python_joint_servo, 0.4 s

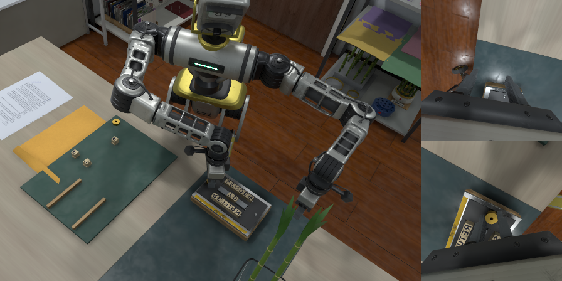R joints 95 -6 -102 84 -83 77 162, 369 110 59, 0 1 -100, -96 -28 0, 24. L joints 77 73 -69 99 -92 98 91, 419 400 120, 0 0 -100, 91 -41 0, 60. Torso joints 299. Base. Camera 1051 139 1075, -64 -5 -77, -23 97 13
right.servo_j([1.665, -0.099, -1.789, 1.473, -1.452, 1.348, 2.834])
right.gripper.move(0.024)
left.servo_j([1.339, 1.280, -1.205, 1.731, -1.613, 1.719, 1.587])
left.gripper.move(0.060)
torso.move(0.299)
base.move(0.000, 0.000, 0.000)

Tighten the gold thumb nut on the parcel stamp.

right.servo_j([1.666, -0.103, -1.790, 1.471, -1.452, 1.349, 2.876])
right.gripper.move(0.020)
